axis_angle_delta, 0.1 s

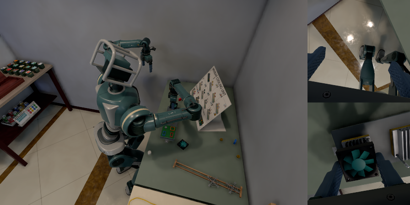R 431 -39 96, 0 -1 -100, -71 -70 1, 56. L 385 288 280, 0 0 -100, 0 -100 0, 110. Base. Camera -154 -761 1011, 35 63 -69, 86 -51 -2

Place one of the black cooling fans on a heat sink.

right position: 0.0 0.0 -0.4; rotation: 0.77 0.51 -0.39 0.1; gripper: 4.6
left position: 0.0 0.0 0.0
base: 0.0 0.0 0.0
